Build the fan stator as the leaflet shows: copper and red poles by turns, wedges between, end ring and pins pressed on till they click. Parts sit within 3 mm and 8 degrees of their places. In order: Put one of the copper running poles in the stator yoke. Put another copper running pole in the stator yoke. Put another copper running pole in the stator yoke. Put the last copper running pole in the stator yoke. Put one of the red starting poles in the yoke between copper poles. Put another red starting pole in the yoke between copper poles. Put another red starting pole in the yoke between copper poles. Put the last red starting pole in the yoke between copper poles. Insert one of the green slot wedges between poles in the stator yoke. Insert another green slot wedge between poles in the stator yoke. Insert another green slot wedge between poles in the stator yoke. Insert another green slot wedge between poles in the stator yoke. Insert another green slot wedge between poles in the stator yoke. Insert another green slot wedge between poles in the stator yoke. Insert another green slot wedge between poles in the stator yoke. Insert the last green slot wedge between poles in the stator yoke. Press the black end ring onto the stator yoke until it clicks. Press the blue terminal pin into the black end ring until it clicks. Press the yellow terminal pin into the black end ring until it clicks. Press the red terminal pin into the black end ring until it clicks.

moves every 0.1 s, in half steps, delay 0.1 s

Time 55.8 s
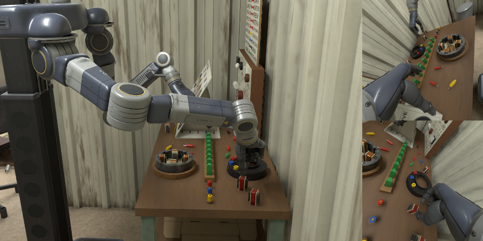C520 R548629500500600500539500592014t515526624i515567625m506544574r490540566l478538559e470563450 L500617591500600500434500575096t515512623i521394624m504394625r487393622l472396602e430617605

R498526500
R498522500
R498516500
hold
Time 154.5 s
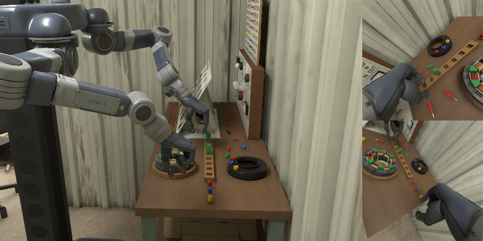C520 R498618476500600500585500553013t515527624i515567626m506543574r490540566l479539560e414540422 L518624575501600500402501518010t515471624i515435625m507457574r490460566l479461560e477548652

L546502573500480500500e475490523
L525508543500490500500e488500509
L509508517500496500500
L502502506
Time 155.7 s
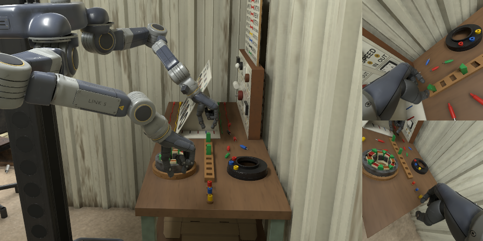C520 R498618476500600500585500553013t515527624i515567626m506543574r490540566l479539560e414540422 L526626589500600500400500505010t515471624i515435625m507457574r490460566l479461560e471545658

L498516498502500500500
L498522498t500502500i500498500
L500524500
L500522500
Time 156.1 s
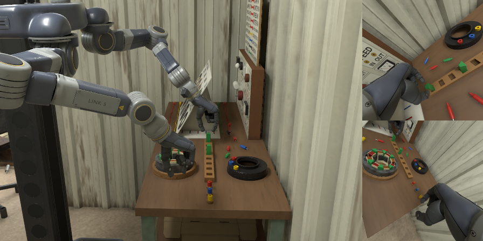C520 R498618476500600500585500553013t515527624i515567626m506543574r490540566l479539560e414540422 L527630588500600501400500505013t515473624i515433625m507457574r490460566l479461560e472549657

L498516502
L496508502
L498502502
hold
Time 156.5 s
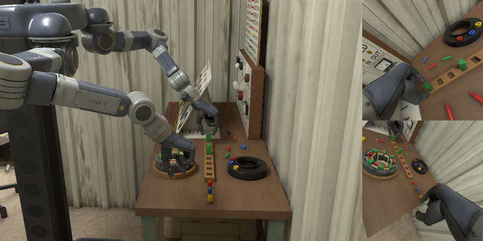C520 R498618476500600500585500553013t515527624i515567626m506543574r490540566l479539560e414540422 L527633588500600501400500505014t515473624i515433625m507457574r490460566l479461560e471551657

hold
Lt500494500i500505500
hold
Li500506500
Lt500495500i501506500
Lt500496500i501506500
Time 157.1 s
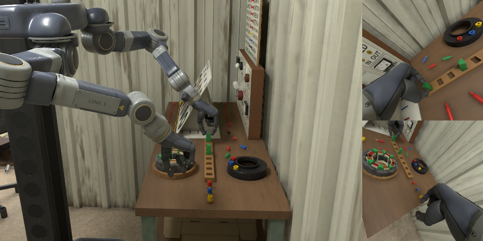C520 R498618476500600500585500553013t515527624i515567626m506543574r490540566l479539560e414540422 L527632588500600501400500505005t515468624i515438626m507457574r490460566l479461560e471551657

Lt500496500i501506500
Lt500498499i500503499
Lt500495498i500505498m500500498r500499498l500499498
Li501505498m500500497r500500497l501500497
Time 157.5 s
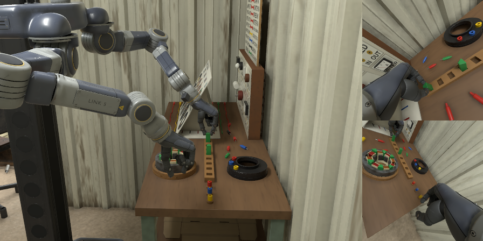C520 R498618476500600500585500553013t515527624i515567626m506543574r490540566l479539560e414540422 L527632588500600501400500505002t515466625i516442626m507457574r490460566l479461560e471551657

Lt500492498i501507498m500500497l501500497
Lm500500497r500500497l501500498
Li501507498m500500497r500500497l500499498
Lm500500497
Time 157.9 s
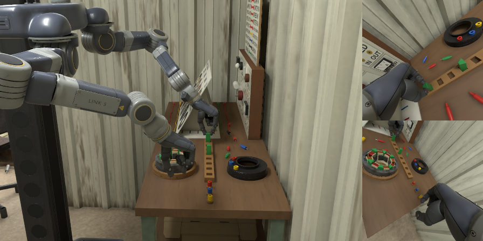C520 R498618476500600500585500553013t515527624i515567626m506543574r490540566l479539560e414540422 L527632588500600501400500505001t515465624i516442626m507456570r490460562l479461556e471551657

Lt501493498i501508498r500499498l500499498
L498490500m500500498
L498472500e504474500
L489448491500510500500e500450506
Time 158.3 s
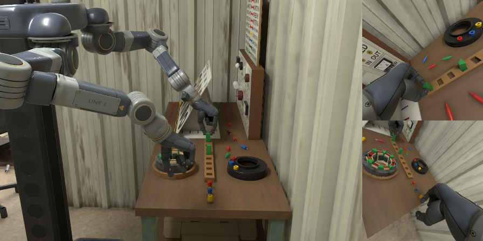C520 R498618476500600500585500553013t515527624i515567626m506543574r490540566l479539560e414540422 L527631588500600501400500505001t515465624i516442626m507456567r490459560l479459554e472548657

L474424473500530500500
L457424456500554500500
L440446437500576502500e492422500
L432472428500586500500e507424480
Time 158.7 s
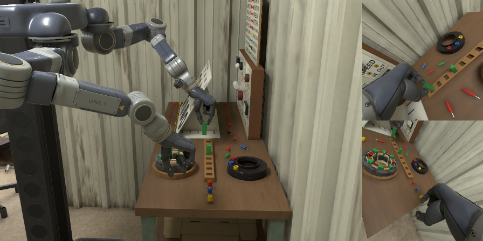C520 R497618476500600500585500553013t515527624i515567626m506543574r490540566l479539560e414540422 L520617581500600501406500534001t515465624i516442626m507456567r490459560l479459554e470533658

L434490428500586500500e515444475
L438498434498582502500e518468473
L442500439498576500500e522492473
L447500443498570500500e525514479
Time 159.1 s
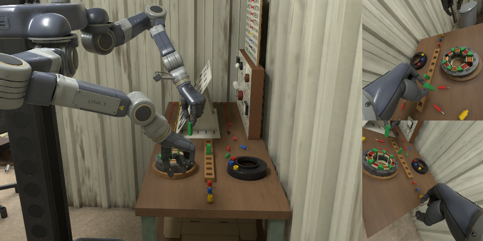C520 R498618476500600500585500553013t515527624i515567626m506543574r490540566l479539560e414540422 L506614566500600501444499583001t515465624i516442626m507456567r490459560l479459554e474525653

L442500439498574500500e524566493
L436500430500584500500e533598482
L430500426500590500500e544592461
L432502428498588500500e548568437
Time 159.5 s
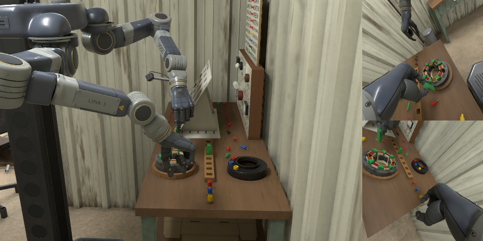C520 R497618476500600500585500553013t515527624i515567626m506543574r490540566l479539560e414540422 L495615554501600501491499600001t515465624i516442626m507456567r490459560l479459554e478536650

L445508443498570500500
L466518466500542500500
L485518487500520500500
L494510498
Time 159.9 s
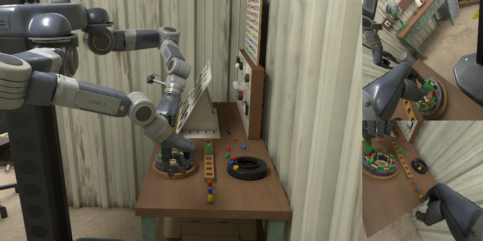C520 R498618475500600500585500553013t515527624i515567626m506543574r490540566l479539560e414540422 L484617541501600500541500591001t515465624i516442626m507456567r490459560l479459554e487547639

hold
hold
hold
hold
hold
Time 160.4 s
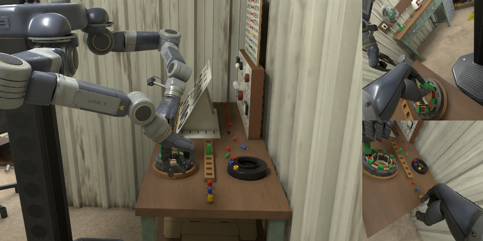C520 R498618476500600500585500553013t515527624i515567626m506543574r490540566l479539560e414540422 L484618541501600500543500590001t515465624i516442626m507456567r490459560l479459554e487549637

hold
L500504502496498504500
L500508500494494506500
L500510500
L500510502
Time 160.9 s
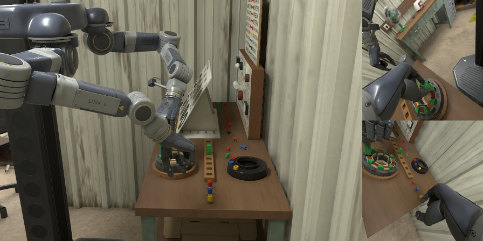C520 R498618476500600500585500553013t515527624i515567626m506543574r490540566l479539560e414540422 L484619541498600497541503591001t515465624i516442626m507456567r490459560l479459554e486552639

L502508500
L502508500
L500512500
L498514500
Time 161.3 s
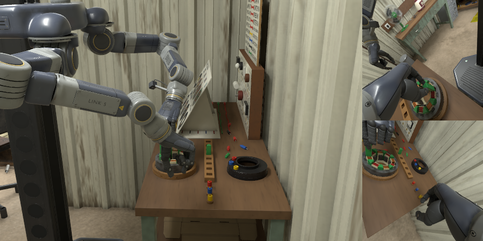C520 R498618476500600500585500553013t515527624i515567626m506543574r490540566l479539560e414540422 L484621540498600497541503591001t515465624i516442626m507456567r490459560l479459554e486553638

hold
hold
hold
hold
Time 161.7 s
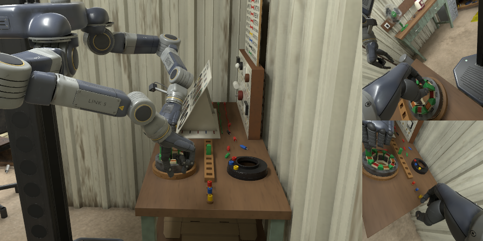C520 R498618476500600500585500553013t515527624i515567626m506543574r490540566l479539560e414540422 L484623540498600497541503591001t515465624i516442626m507456567r490459560l479459554e486554638

L498510502
L498522502e502508494
L498526502
L498522502
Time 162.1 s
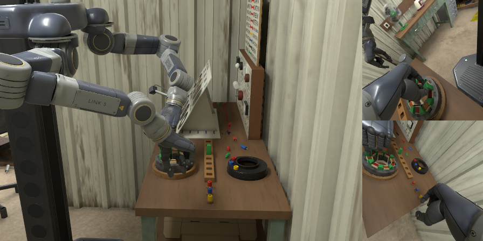C520 R498618476500600500585500553013t515527624i515567626m506543574r490540566l479539560e414540422 L484626540498600498541503591001t515465624i516442626m507456567r490459560l479459554e486555637

L496516502
L496508502
L498504502
hold
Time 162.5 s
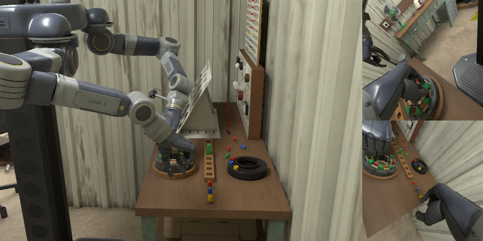C520 R497618476500600500585500553013t515527624i515567626m506543574r490540566l479539560e414540422 L484629541498600497541503591001t515465624i516442626m507456567r490459560l479459554e486557637

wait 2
Lt501497499i501504499
Lt501500500i500501500
Lt500501500i500498500
Lt500502500i500497500
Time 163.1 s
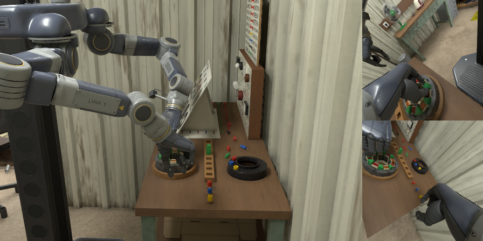C520 R498618476500600500585500553013t515527624i515567626m506543574r490540566l479539560e414540422 L484629541498600497541503591002t516466625i516442626m507456567r490459560l479459554e486557637

Lt500504500i500496500
Lt500506500i499493500m500500502r500500502l500500501
Lt500503500i499495499m500501503l500501503
Lm500502504l500501504
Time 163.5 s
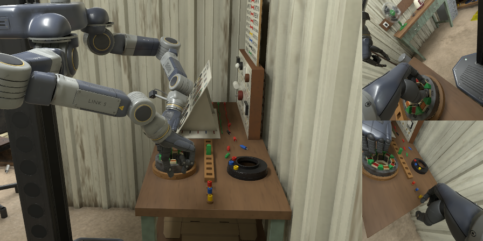C520 R498618476500600500585500553013t515527624i515567626m506543574r490540566l479539560e414540422 L484629541498600497541503591008t515470625i516437626m507456567r490459560l478459554e486557637

Lm500501504r500500502l501502503
Lr500500502l501501502
Li500501500r500500502l500500502
Li500501500m499499502r500500502
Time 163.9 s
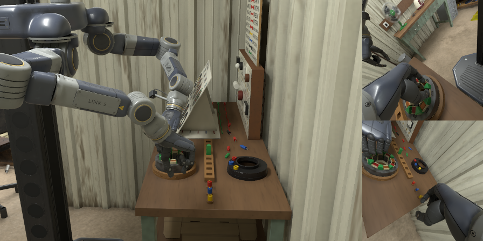C520 R498618476500600500585500553013t515527624i515567626m506543574r490540566l479539560e414540422 L484629541498600497541503591010t515471624i515434625m507458572r490459563l479461558e486557637

L498490502r500500502l500500501
L500476502
L512472507500496498500m500499501r500501501
L533478516500490496500e495480516
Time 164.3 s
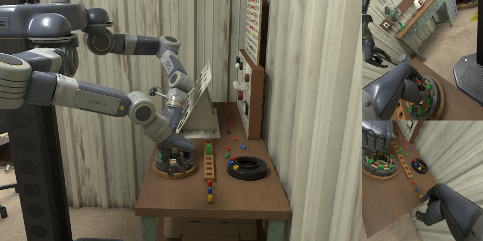C520 R498618476500600500585500553013t515527624i515567626m506543574r490540566l479539560e414540422 L485626541498600497540503592010t515471624i515435625m506457574r490459566l478461560e486555638

L560488529498484492500e487488525
L585496541497478488500e482494531
L601498548497472486500e480496531
L607498550499470484500e483496525
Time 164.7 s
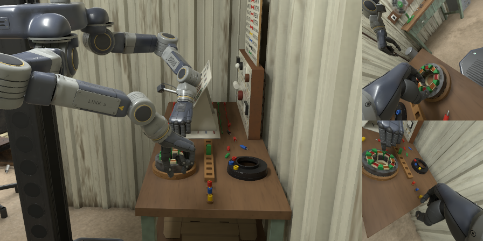C520 R498618476500600500585500553013t515527624i515567626m506543574r490540566l479539560e414540422 L503624549507600496525502597010t515471624i515435625m506456574r490460566l478461560e482553645

L601500546501472486500e487498519
L589500541501476488500e494498508
L566502530499482490500e496500504
L535508516500490492500
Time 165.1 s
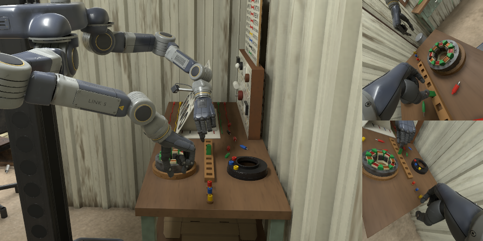C520 R498618476500600500585500553013t515527624i515567626m506543574r490540566l479539560e414540422 L521624557515599498508500600010t515471624i515435625m506456574r490460566l478461560e480553647

L512508507
hold
hold
hold
hold
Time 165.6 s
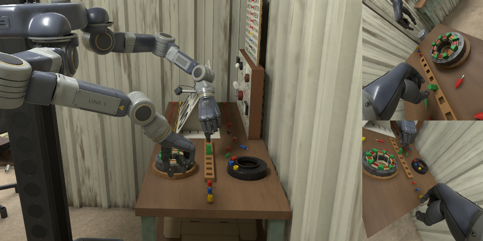C520 R498618476500600500585500553013t515527624i515567626m506543574r490540566l479539560e414540422 L525626558517598499506500600010t515471624i515435625m506456574r490460566l478461560e480553647

hold
L500508500500498500500
L500516500
L498522500
L498526502
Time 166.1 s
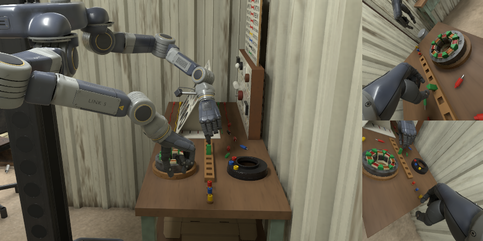C520 R498618476500600500585500553013t515527624i515567626m506543574r490540566l479539560e414540422 L525628558517598499505500600010t515471624i515435625m506456574r490460566l478461560e480554647

L498524502
L498516502
L498508500
hold
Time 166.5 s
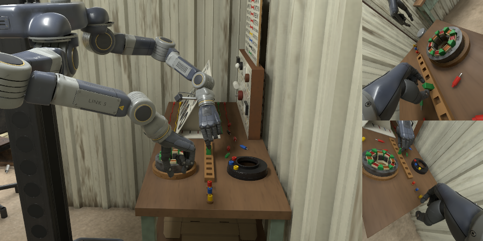C520 R498618476500600500585500553013t515527624i515567626m506543574r490540566l479539560e414540422 L525633558517598499505500600010t515471624i515435625m506456574r490460566l478461560e480558646

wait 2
Lt499495500i500504500
hold
Lt500495500i501505500
Lt500495500i500505500
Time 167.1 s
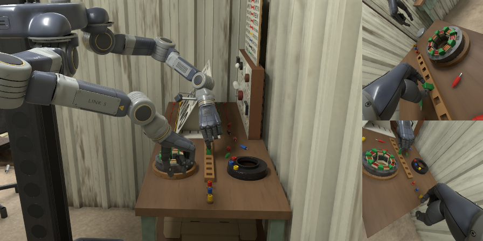C520 R498618476500600500585500553013t515527624i515567626m506543574r490540566l479539560e414540422 L525633558517598499505500600005t515467625i515438625m506456574r490460566l478461560e480558646

Lt500499500i500501500
Lt501495498i501504498m500500499r500500499l500500499
Lt501491497i501508497m500500497r500500497l501500497
hold
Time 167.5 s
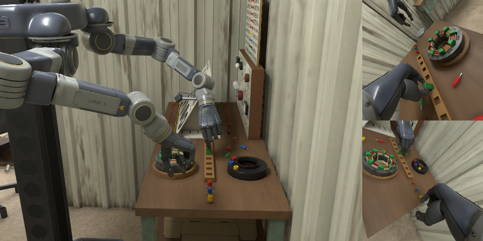C520 R497618476500600500585500553013t515527624i515567626m506543574r490540566l479539560e414540422 L525633558517598499505500600004t515466625i516439626m506456574r490460566l478461560e480558646

Li501508498m500500497r500500497l501499497
Lm500500497r500500497l501499497
Lm500500497
Lm500500497r500500497l500500498
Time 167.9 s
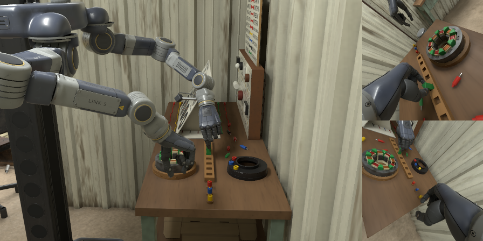C520 R498618476500600500585500553013t515527624i515567626m506543574r490540566l479539560e414540422 L525633558517598499505500600003t515466624i516440625m506456570r490460562l479460556e480558646

L498490502m500500497r500500497l500500498
L498474502
L492450492502490500500m500500497r500499498l500499498e508452504
L481428479502474500500e516414497
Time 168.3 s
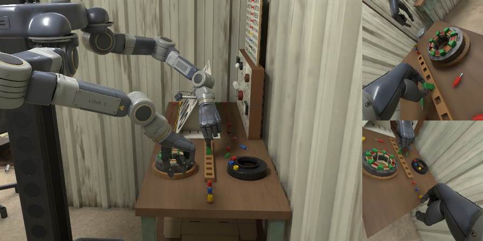C520 R498618476500600500585500553013t515527624i515567626m506543574r490540566l479539560e414540422 L525629558517598499504500600003t515466624i516440625m507456567r490460558l479460553e481553647

L474430469500464500500m500500497
L474456467500460500500m500499498r499499499l500499499e520400469
L474478469500460500500e520426463
L472486468498462502500e516472469
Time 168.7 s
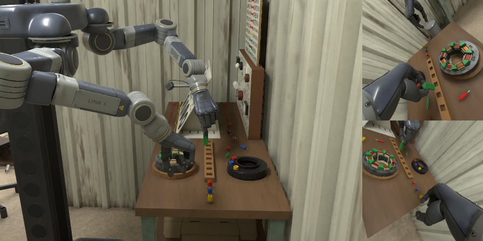C520 R497618476500600500585500553013t515527624i515567626m506543574r490540566l479539560e414540422 L521618553517598504481499598003t515466624i516440625m507455564r490459557l478459552e484537643

L472486468498462502500m500500499r500498499e513518483
L468490460498450500500e519578479
L463494450500436498500e527600450
L459498442500426498500
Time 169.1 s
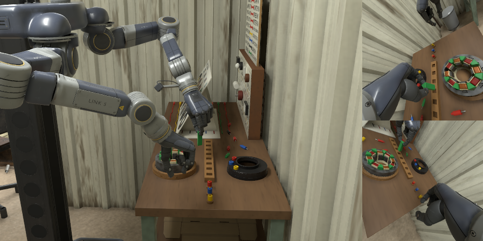C520 R498618476500600500585500553013t515527624i515567626m506543574r490540566l479539560e414540422 L515615545514599509452499588003t515466624i516440625m507455563r490457556l478459551e487540638

L456500438500422498500
L461506444500432498500
L472518466500458498500e513528415
L485522489500480500500e504514458
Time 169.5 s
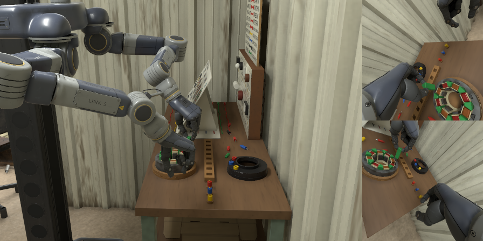C520 R498618475500600500585500553013t515527624i515567626m506543574r490540566l479539560e414540422 L506615533509599514414500551003t515466624i516440625m507455562r490457556l478459551e494554616

L494512500
L498502502500498500500
hold
hold
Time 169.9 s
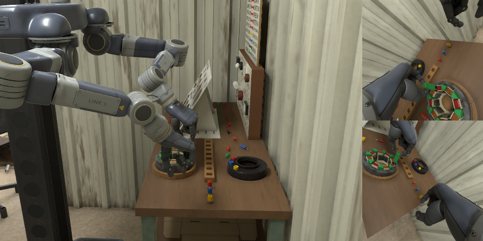C520 R498618476500600500585500553013t515527624i515567626m506543574r490540566l479539560e414540422 L504618531508599515410500543003t515466624i516440625m507455562r490457556l478459551e494556611

hold
hold
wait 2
L498504504498498498500
L498508506496498496500
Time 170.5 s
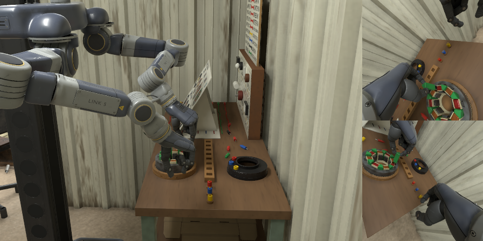C520 R498618476500600500585500553013t515527624i515567626m506543574r490540566l479539560e414540422 L504618531508599515410500543003t515466624i516440625m507455562r490457556l478459551e494556611

L496508506
L496508504
L496510504
L494510504
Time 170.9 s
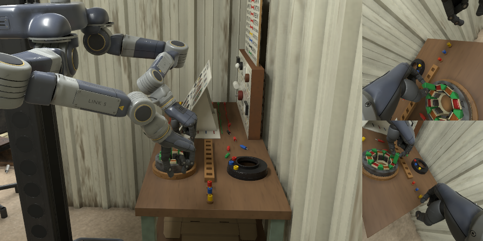C520 R498618476500600500585500553013t515527624i515567626m506543574r490540566l479539560e414540422 L504620531509599514409503542003t515466624i516440625m507455562r490457556l478459551e494558612

L496510502
L498512502
L498508502
hold
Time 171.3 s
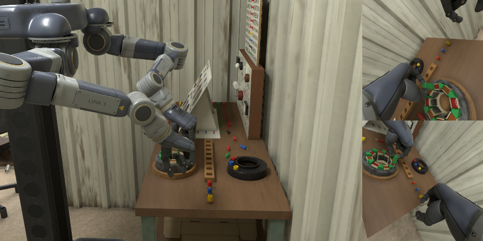C520 R498618476500600500585500553013t515527624i515567626m506543574r490540566l479539560e414540422 L504623532509599514409503542003t515466624i516440625m507455562r490457556l478459551e494559612

hold
L498510502
L498522502
L498528502
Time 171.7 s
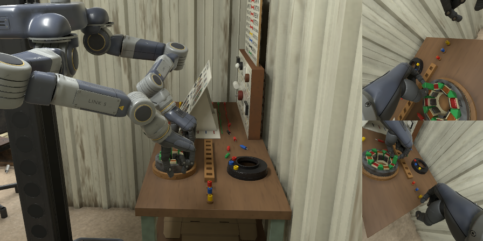C520 R497618476500600500585500553013t515527624i515567626m506543574r490540566l479539560e414540422 L504625532509599514409502542003t515466624i516440625m507455562r490457556l478459551e493561612

L500526500e498510494
L500522500e500504494
L500514502
hold
